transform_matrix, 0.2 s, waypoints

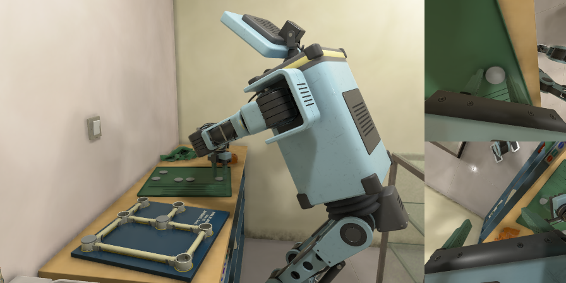R 323 -299 1006, 0 0 -100, 27 96 0, 110. L 484 -77 750, 0 1 -100, -100 9 0, 52. Base. Camera -297 1074 1249, 57 -79 -23, -82 -58 -2
right matrix: -0.964 0.267 -0.004 0.323 0.267 0.964 -0.003 -0.299 0.003 -0.004 -1.000 1.006; gripper: 0.110
left matrix: -0.092 -0.996 -0.004 0.484 -0.996 0.092 0.008 -0.077 -0.008 0.005 -1.000 0.750; gripper: 0.052
base: 0.000 0.000 0.000

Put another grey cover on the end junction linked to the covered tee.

left matrix: -0.092 -0.996 -0.005 0.484 -0.996 0.092 0.007 -0.077 -0.007 0.006 -1.000 0.746
